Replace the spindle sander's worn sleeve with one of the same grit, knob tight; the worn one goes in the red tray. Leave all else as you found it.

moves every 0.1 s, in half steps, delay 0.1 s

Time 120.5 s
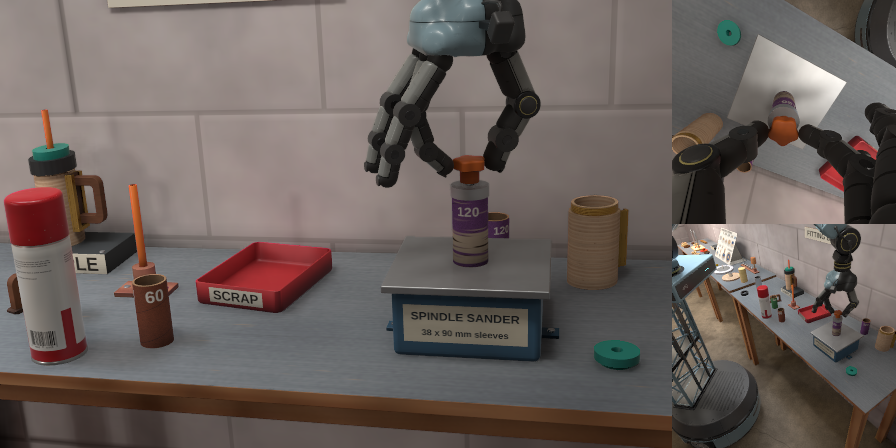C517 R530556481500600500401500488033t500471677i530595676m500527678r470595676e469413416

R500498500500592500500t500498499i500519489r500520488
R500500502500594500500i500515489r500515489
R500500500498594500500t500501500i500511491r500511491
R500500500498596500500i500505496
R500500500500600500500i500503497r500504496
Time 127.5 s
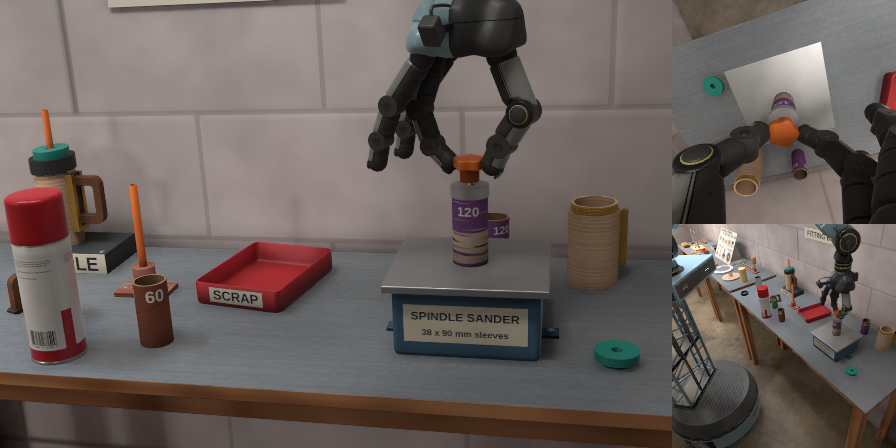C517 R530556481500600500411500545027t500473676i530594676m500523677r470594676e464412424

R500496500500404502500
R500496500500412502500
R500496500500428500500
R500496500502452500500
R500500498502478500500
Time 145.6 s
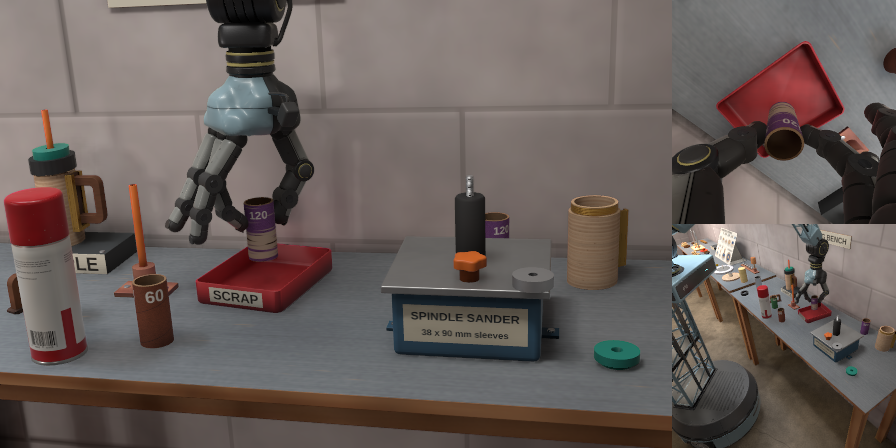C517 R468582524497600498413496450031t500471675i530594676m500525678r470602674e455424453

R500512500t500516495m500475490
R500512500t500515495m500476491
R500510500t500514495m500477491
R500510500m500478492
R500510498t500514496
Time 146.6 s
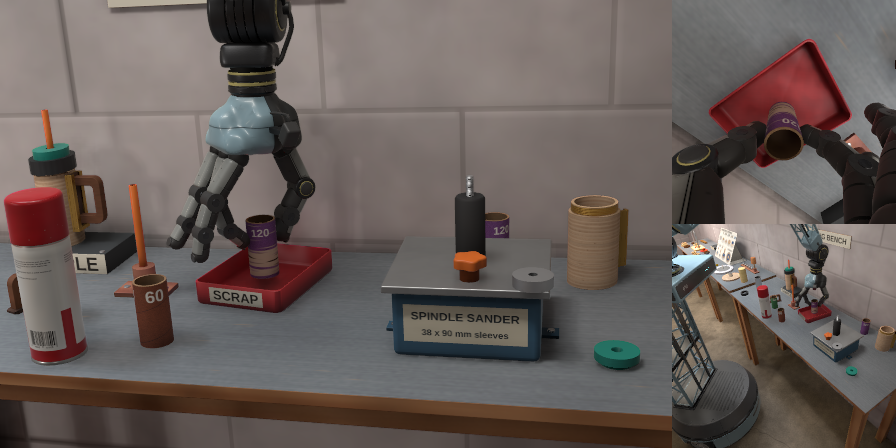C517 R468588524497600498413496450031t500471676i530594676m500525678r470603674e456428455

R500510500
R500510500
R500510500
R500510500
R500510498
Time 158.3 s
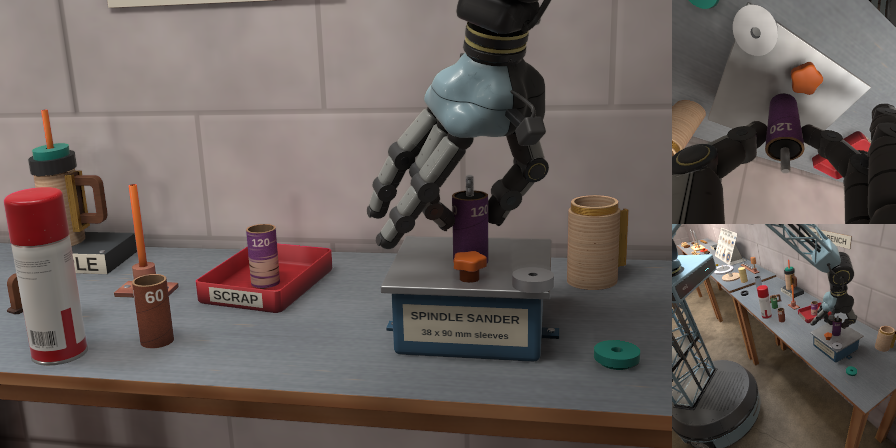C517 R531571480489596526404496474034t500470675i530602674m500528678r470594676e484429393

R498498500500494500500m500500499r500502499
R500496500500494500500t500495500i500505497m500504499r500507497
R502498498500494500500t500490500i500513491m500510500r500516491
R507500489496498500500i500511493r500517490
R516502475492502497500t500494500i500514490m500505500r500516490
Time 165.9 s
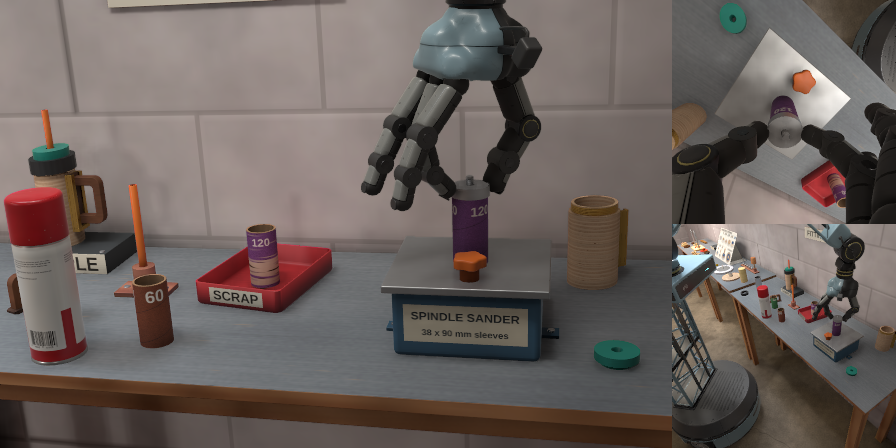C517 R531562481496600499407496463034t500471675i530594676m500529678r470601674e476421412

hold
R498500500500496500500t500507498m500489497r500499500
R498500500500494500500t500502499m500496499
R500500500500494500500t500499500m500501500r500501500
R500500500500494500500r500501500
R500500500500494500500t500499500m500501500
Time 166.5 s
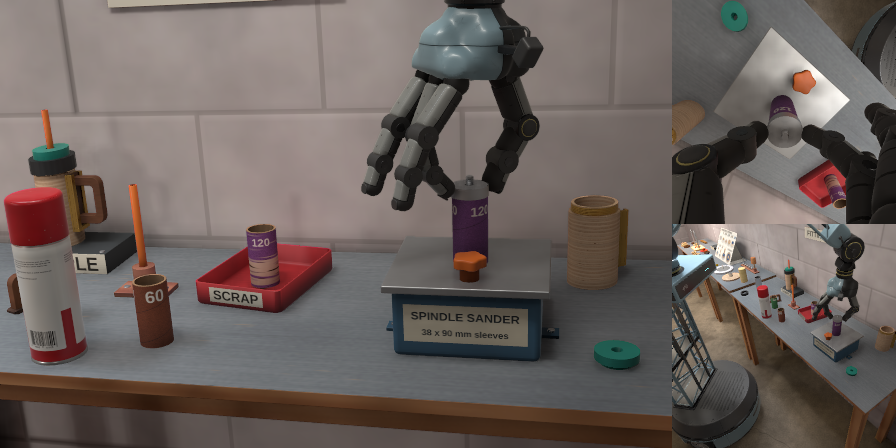C517 R531562481496600499408496460036t500470675i530594676m500530678r470600674e476421411

R500500500500494500500t500499500
R500500500500494500500t500497500m500503500
R500498498t500493500i500510495m500505500r500508495
R500488498500498500500t500494500i500517491r500513492
R500476496500500498500i500517491m500502500r500514491
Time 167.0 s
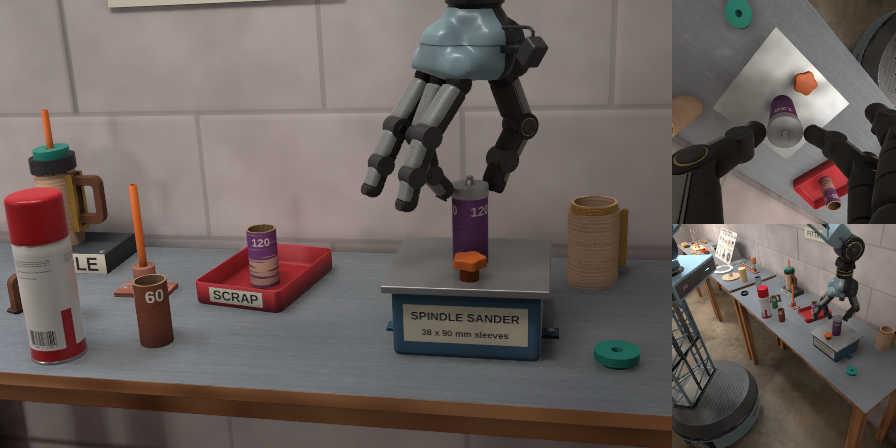C517 R531562481496600498411496456043t500467676i530596675m500533678r470602674e476422411

R497470486500502498500i500516489r500512491
R495474471500504498500i500514490
R494488459500504498500i500511491r500505496
R492506455502504498500
R492524461502506500500i500502498r500505496
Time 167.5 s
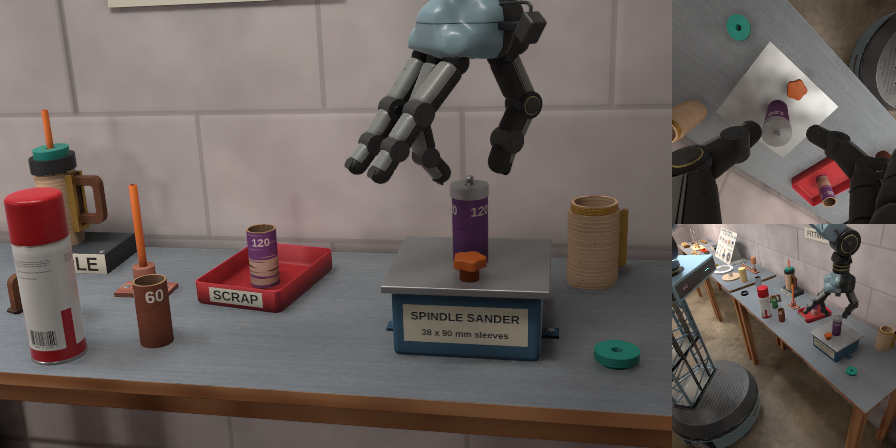C517 R530556475498600499410498457049t500463676i530623659m500535678r470616665e473415407

R493538467500506500500i500505496r500505496
R496552480500506498500i500505496r500505495
R497558488500506498500
R499548494500504498500r500504496
R498534496i500501499r500503497
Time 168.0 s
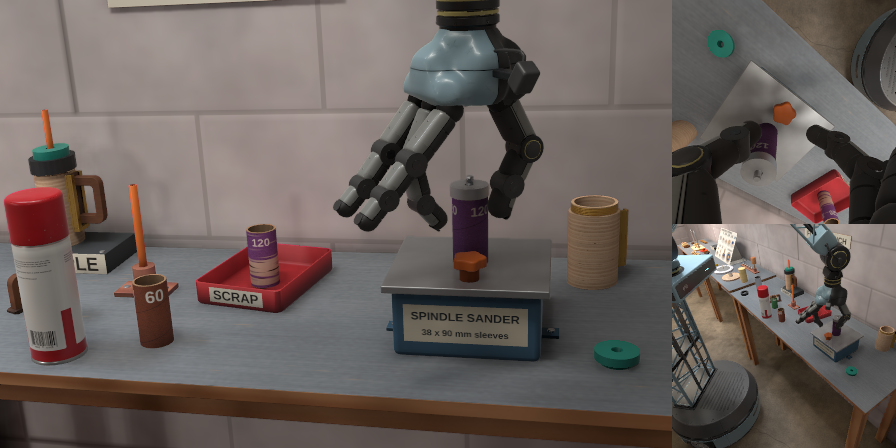C517 R528567468499600500407499462049t500463676i530624658m500535678r470620661e475418405

R498516500r500503497
hold
Rr500503497
Rr500503497
Rt500501500m500499500r500506494
R500506500i500501499r500507494
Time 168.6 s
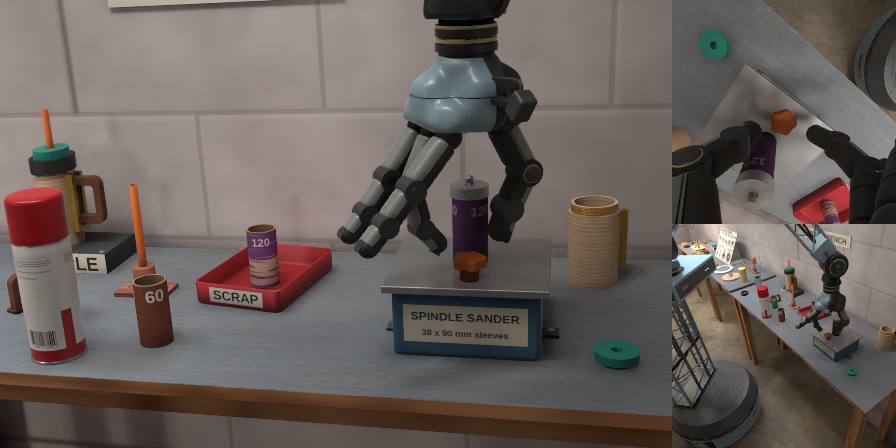C517 R528572467500600500407500463049t500463676i530623658m500535678r470617663e476420406

R500514500t500504499i500499500m500494499r500506495
R500524500t500502500i500501499m500498500r500506495
R500528500t500503500m500496500r500503497
R500524500t500500501m500500501r500502498
R500516500i500505496r500502498
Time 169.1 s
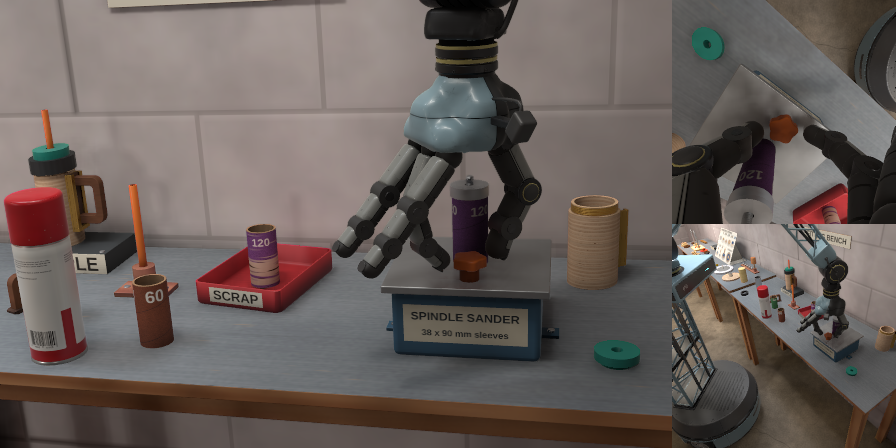C517 R528577467499600500407499463042t500466675i530621660m500531678r470623659e478423407

Rm500501500
R500502500i500502498
hold
Rr500503497
Rt500502500m500498500r500502498
Rt500506500m500495500
hold
Rt500506500m500495500
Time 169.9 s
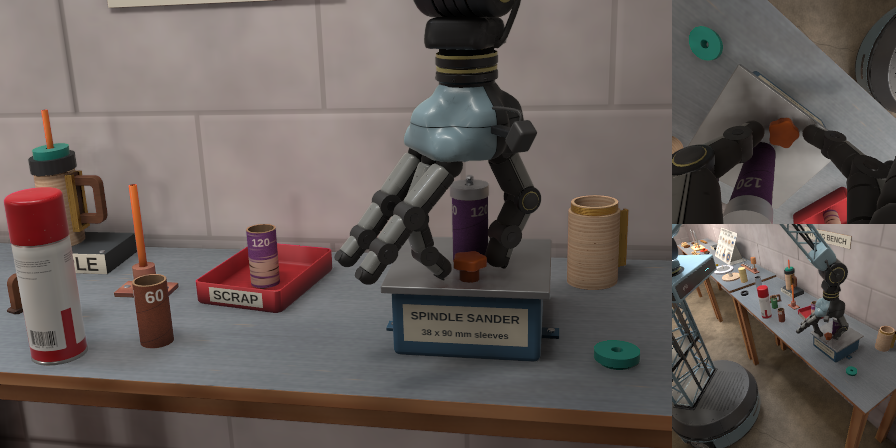C517 R528579467500600500407500463040t500467676i530625657m500530678r470622660e479424408

Rt500506500m500495500
Rt500506500m500495500
Rt500501500m500499500
Rt500505498i500498502m500492497r500502498
Rt500509496i500493506m500484494r500498501
Rt500514495m500479492r500494505
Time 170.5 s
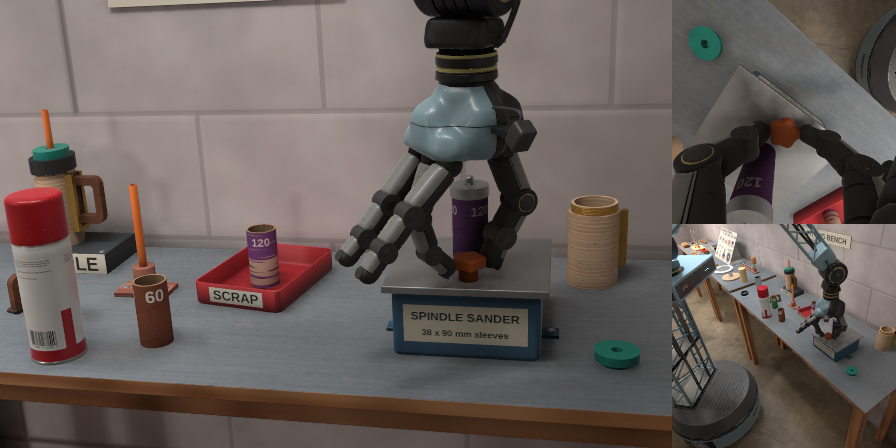C517 R528579467500600500407500463029t500473676i530624657m500526678r470621660e479424408

R500498500i500492506r500493506
R500486500i500492506m500480493r500494504
R500468500i500492506r500495504
R500438500500494500500i500492505r500495503
R502414502500490500500i500492505r500494504
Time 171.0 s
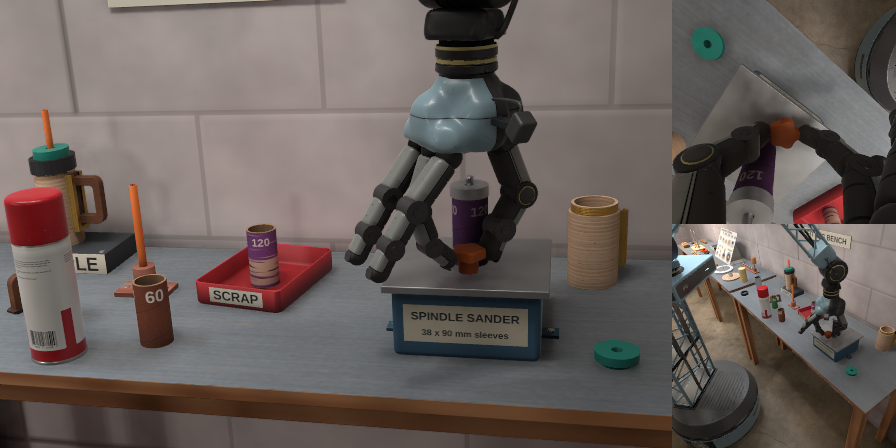C517 R528576468500600500407500463027t500474675i530613667m500524677r470611668e478422407

R501406510500488500500i500492505
R502410522500486500500i500492505r500495503
R507426535500488500500i500493504r500498501
R508446543500490502500
R508476545500490502500r500498501
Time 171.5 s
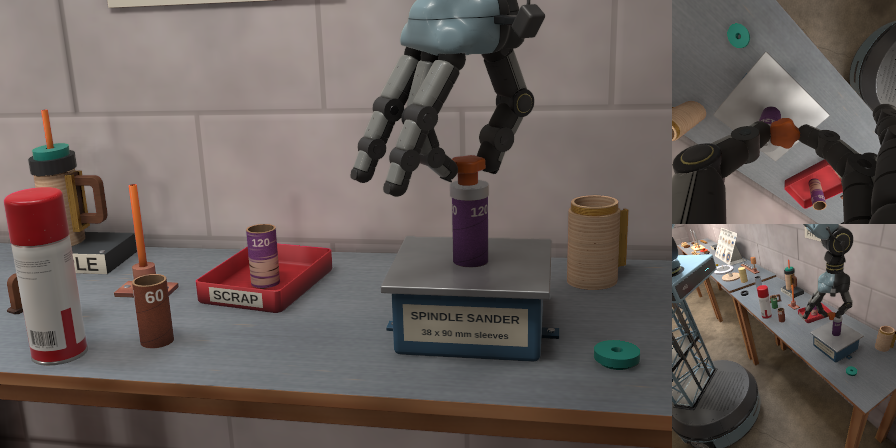C517 R529552472501600500412501453027t500474675i530601674m500524677r470604673e471411403

R506502541
R504520524500496500500
R501526510
R500518500i500499500r500498501
R500506500
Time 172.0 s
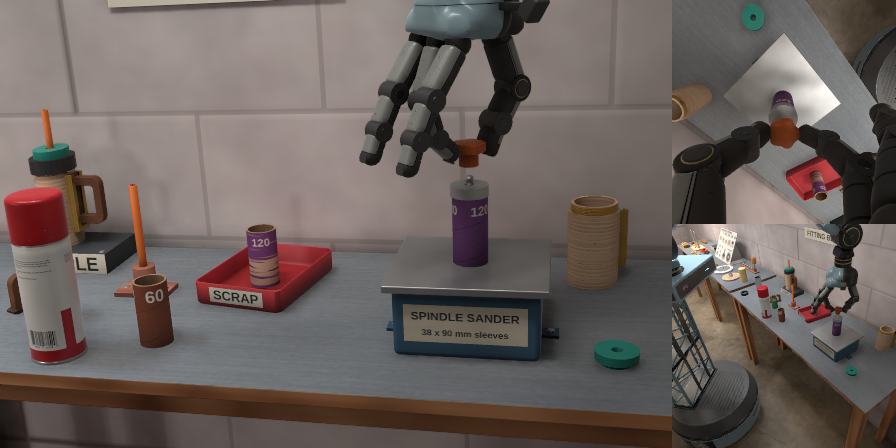C517 R530552480499600500415499448027t500474675i530599675m500524677r470602674e473415407

Ri500498500
Ri500497501r500498500
hold
R500500500r500498501
R502502502r500496502
R502506502
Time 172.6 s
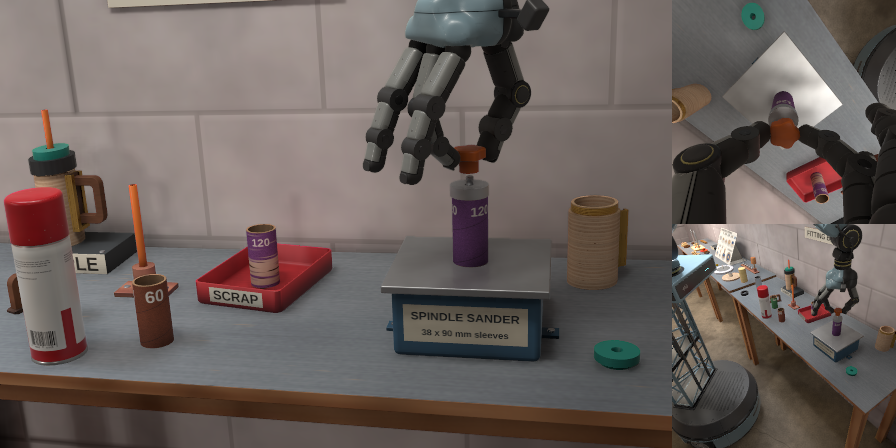C517 R530554480500600500415500448027t500474675i530595676m500524677r470599675e473416407

R500508500
R500510500
R500512500
R500512500
R500510500
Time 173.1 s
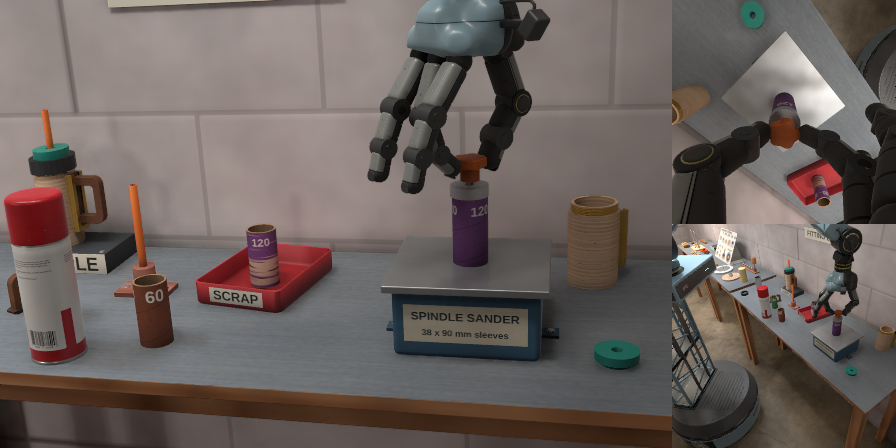C517 R530556481500600500415500448027t500474675i530595676m500524677r470595676e474417408

R500500500
hold
hold
hold
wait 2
R500500500500510498500
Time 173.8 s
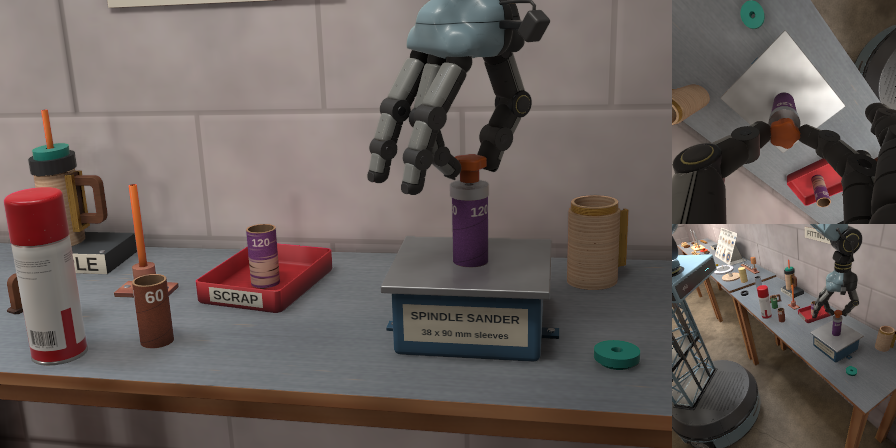C517 R530556481500600500415500448026t500474675i530595676m500524677r470595676e474417408

R500500500500524498500
R500500500500544500500
R500500500500560500500
R500500500500578500500
R500500500500590500500
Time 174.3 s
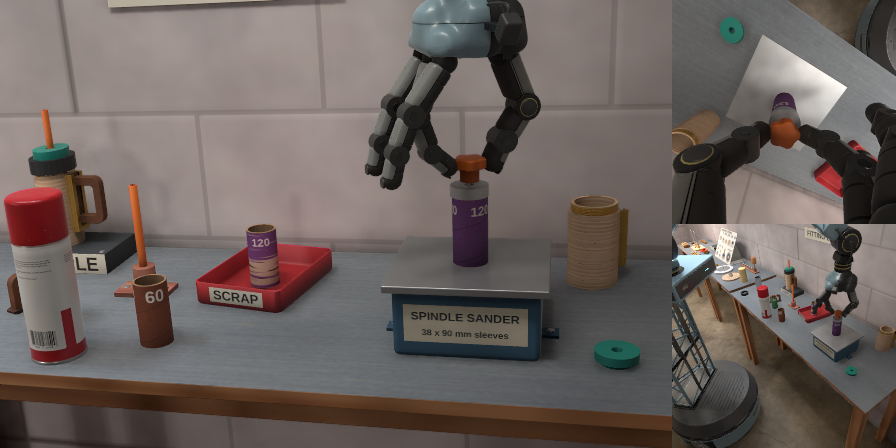C517 R530556481500600500401500484027t500474675i530595676m500524677r470595676e472416411

R500500500500596500500
R500500500500598498500
R498500500498598498500
R498500500498598500500
R500500500500598500500
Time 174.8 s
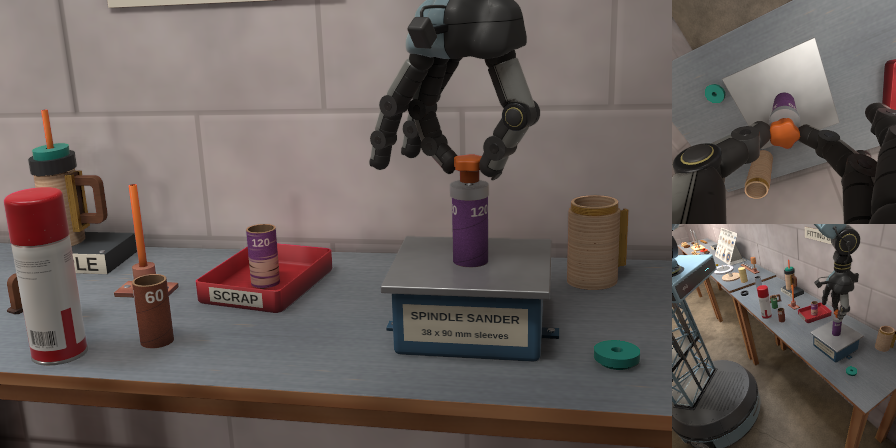C517 R530556480500600500422500562027t500474675i530595676m500524677r470595676e465412421

R500500500500596500500
R500500500500596500500
R500500500498598500500
R498500500498598498500e469500549
R500502500498598498500
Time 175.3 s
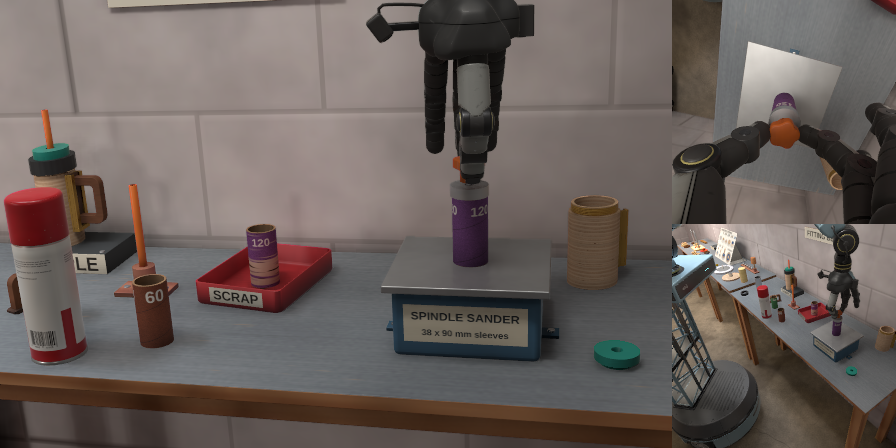C517 R530556480500600500504500600027t500474676i530595676m500524677r470595676e459411432

R500500500500598500500
R500500500500596500500
R500500500500596500500
R500500500500598498500
R500502500498598498500
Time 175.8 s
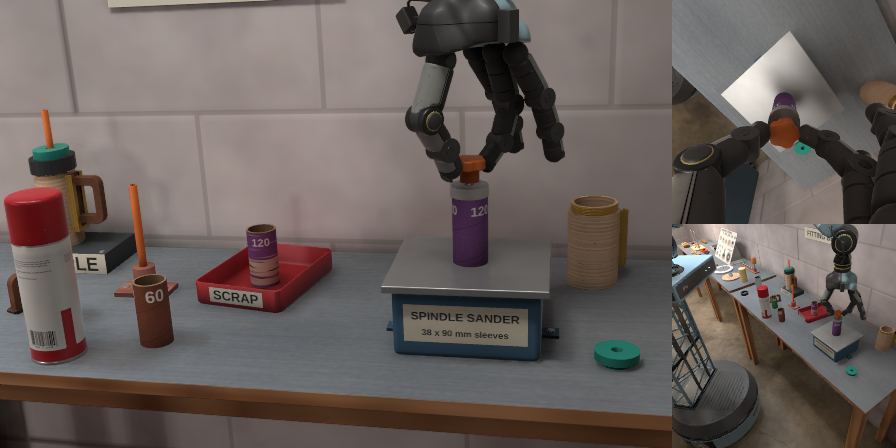C517 R530556480500600500582500557027t500474676i530595676m500524677r470595676e452411443

R500500500498598500500e471514548
R500500500500598500500
R500500500500598500500
R500500500500596498500
R500502500500594498500
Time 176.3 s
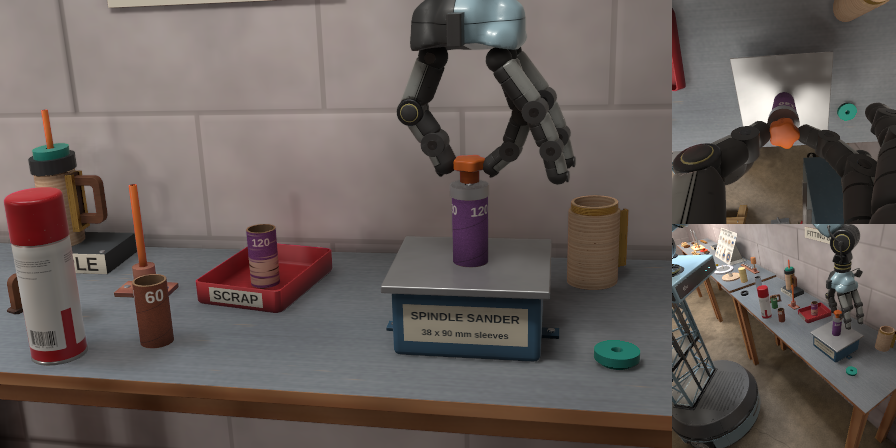C517 R530557480500600500591500458027t500474676i530595676m500524677r470595676e445415454

R500500500500594500500
R500500500500594500500
R500502500498594500500e476524542
R500500500500594500500
R500500500500592498500
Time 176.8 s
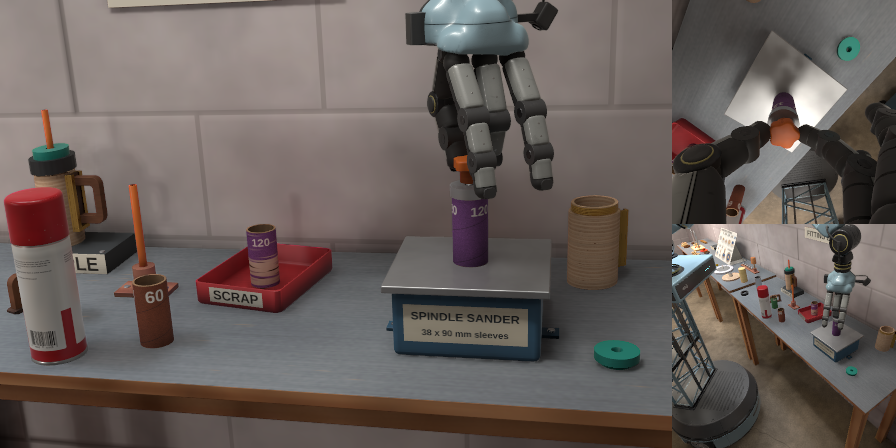C517 R530557481500600500523500403027t500474675i530595676m500524677r470595676e439420464

R500500498500592498500
R500500500500590500500e479530534
R500500500500586500500
R500500500500574500500
R500500498500556500500
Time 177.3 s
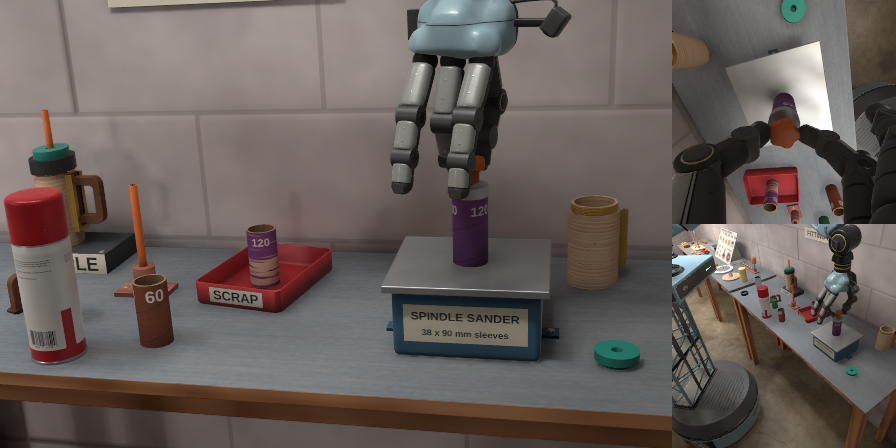C517 R530557480500600500442500418027t500474676i530595676m500524677r470595676e433426473

R500500498500530500500
hold
hold
R500500500500498500500t500509497m500486496
R500500500500496500500t500503499m500496499
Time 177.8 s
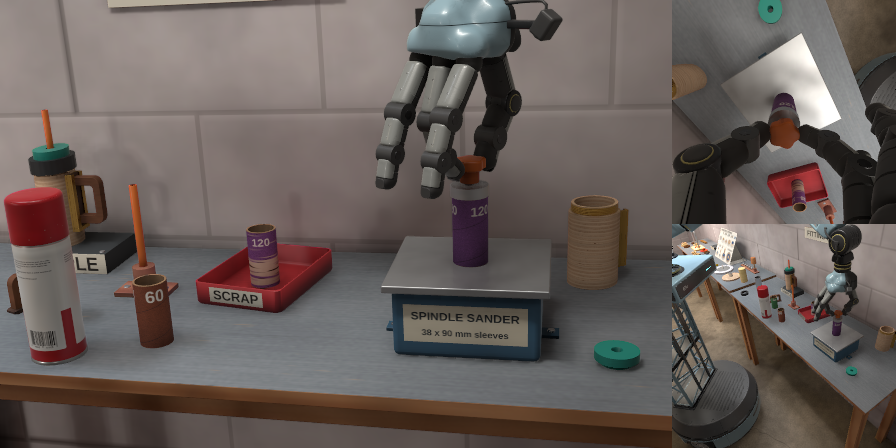C517 R530557480500600500428500431027t500474676i530595676m500524677r470595676e432428475

R500500500500494500500t500499500m500501500
R500500500500490500500
R500500498500482500500t500499500
R500500498500470500500t500499500m500501500
R500500500500454500500t500497500m500503500
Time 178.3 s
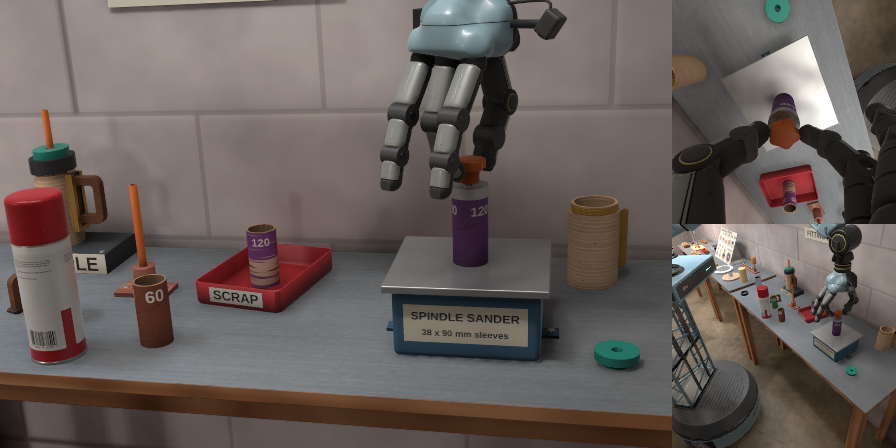C517 R531557480500600500434500425030t500472676i530595676m500526678r470595676e433428475

R500500500500438500500t500495500m500504500
R500500498500422500500e514480477
R500500500500412500500i500510495r500510495
R500498500500408500500i500517491r500517491
R500498500500408502500i500517490r500519489
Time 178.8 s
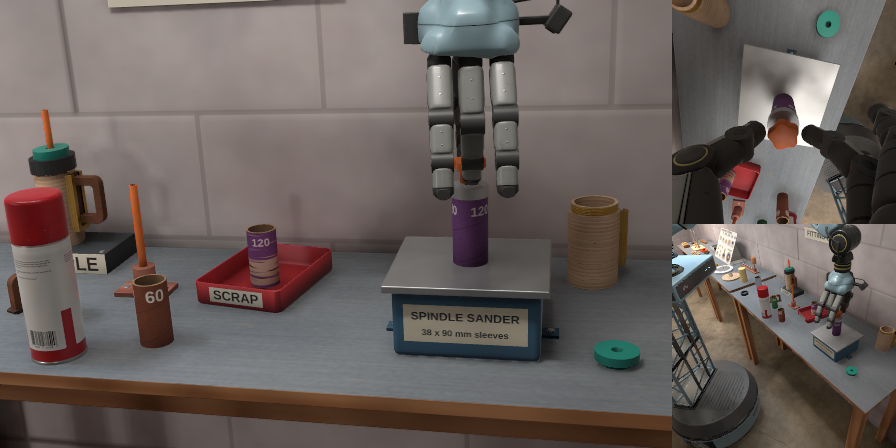C517 R531557480500600500500500400039t500467676i530600674m500530678r470600674e436423469

R502500498500408502500i500516489m500501500r500516489
R502500500500408500500i500514490r500512491
R500500500502408500500i500511492r500510492
R500498500502406502500i500506495e521484468
R500500500500406502500i500502498r500503497
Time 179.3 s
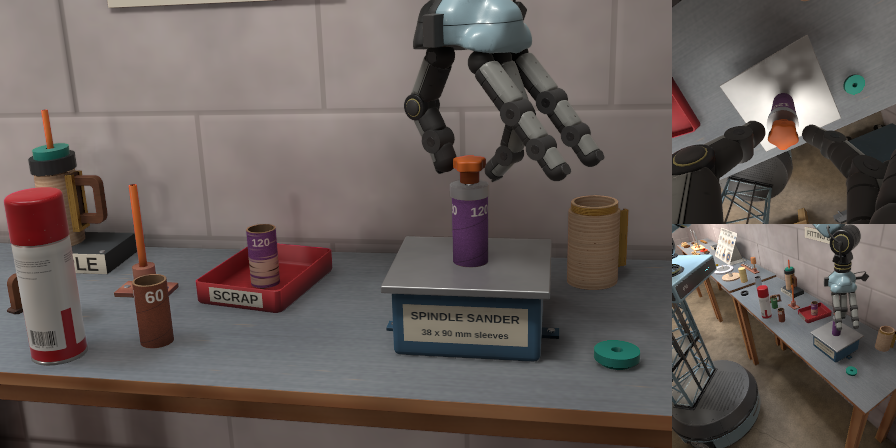C517 R531557480500600500578500437040t500467676i530624658m500531678r470622659e442417459

R500500502500404500500i500502498
R500498502500404500500r500501499
R500498498500404500500r500504497
R500500500500404500500
R500500500500404502500r500502498
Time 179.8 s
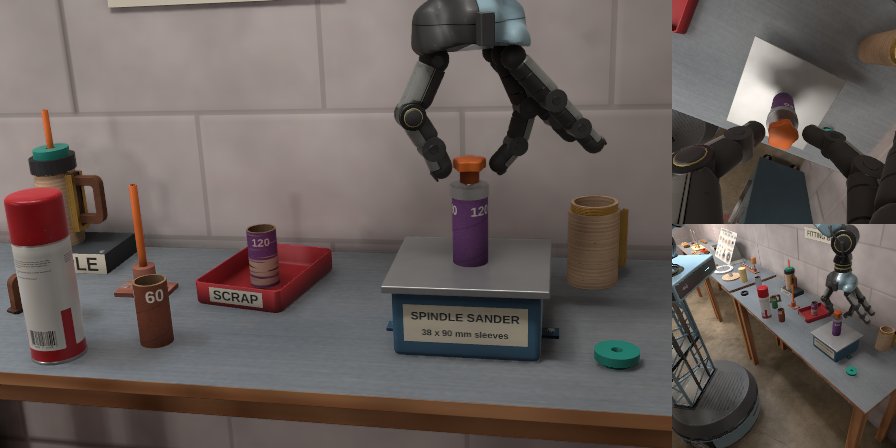C517 R531557481501600499597500524041t500467676i530623659m500531678r470624658e448413449

R500500500500406502500
R500500500502406502500
R500500500502404500500
R500500500500402500500
R498500500500400500500
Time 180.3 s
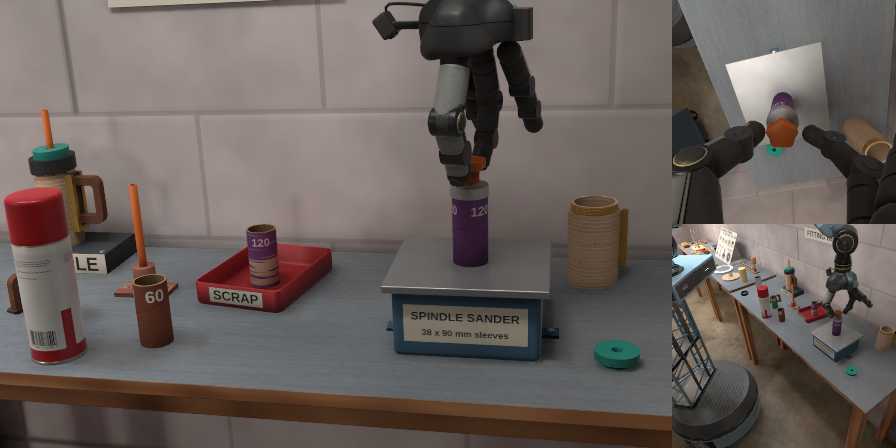C517 R531557481500600500539500592041t500467676i530623659m500531678r470625657e456411438

R498500500500400502500
R500498498500400502500
R500500500500402500500e523504464
R500500500502404500500
R498500500500404502500
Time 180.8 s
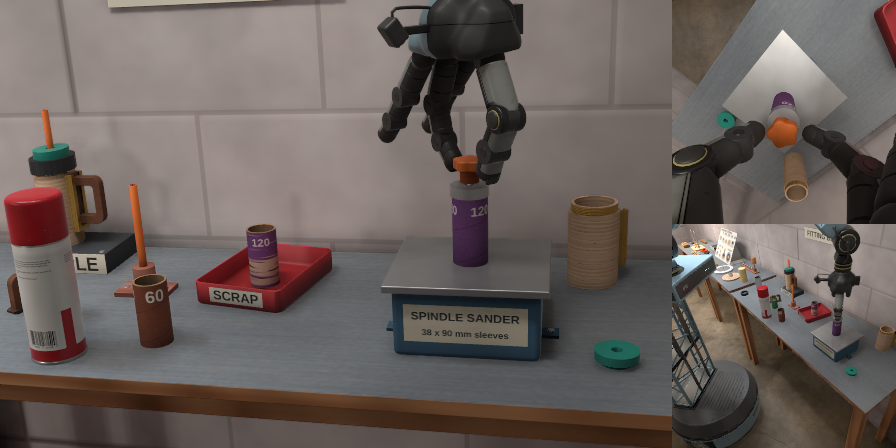C517 R530557481500600500447500585041t500467676i530623659m500531678r470625657e462411427

R500500498500404500500
R500500500502404500500
R500500498500404500500
R500500498500404500500e521512468
R500500500500404502500
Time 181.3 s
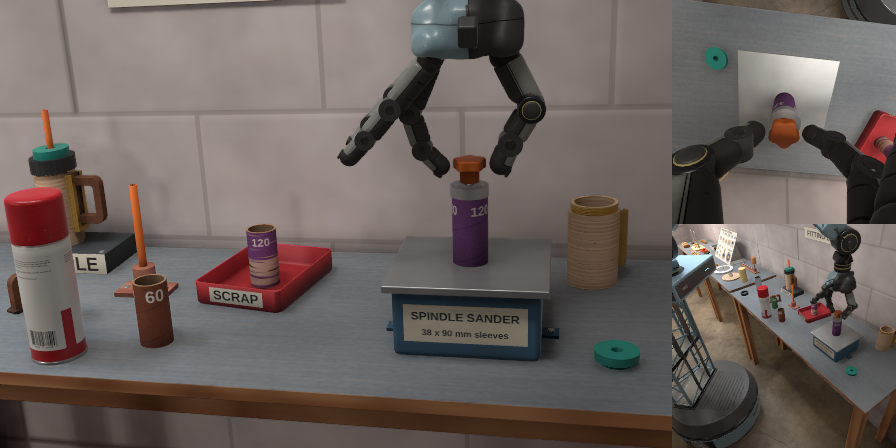C517 R530556481500600500402500518041t500467676i530623659m500531678r470625657e469414416

R498500500500414502500
R500500498500432500500
R500500500502456500500
R500500500500480500500
R500500500500496500500
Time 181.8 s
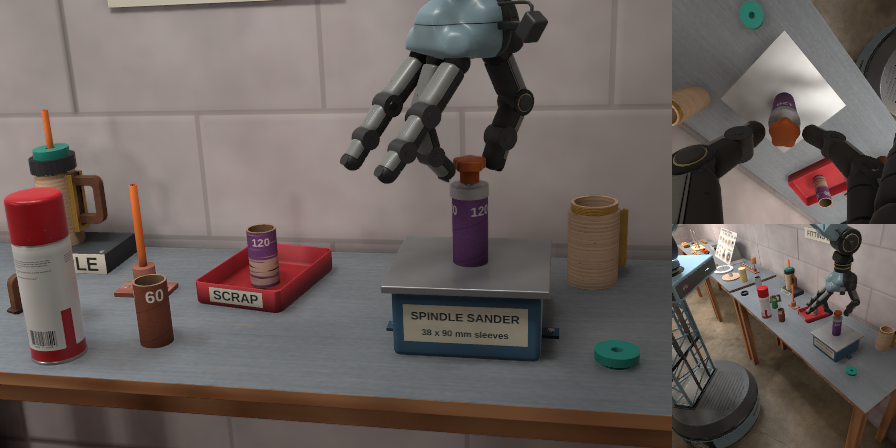C517 R530556481500600500414500449041t500467676i530623659m500531678r470625657e474417408

hold
hold
R500500500500504500500t500503500i500502498m500497500
R500500500500506500500t500505500m500496500
R500500500500506500500m500496500
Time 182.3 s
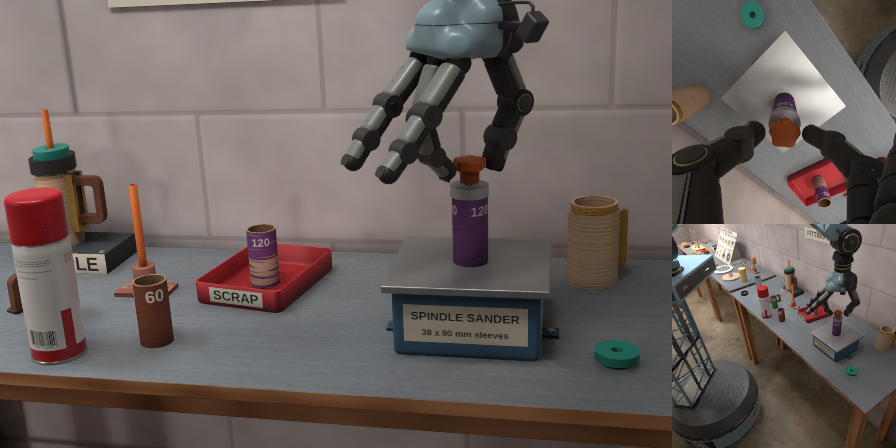C517 R530556481500600500414500449038t500468676i530623659m500530678r470625657e474417408

R500500500500508500500t500505500m500496500
R500500500500516500500t500505500m500496500
R500500500500530500500t500501500m500501500
R500500500500548500500t500504499i500501499m500493498r500498502
R500500500500564500500t500509497i500498502m500485495r500493506
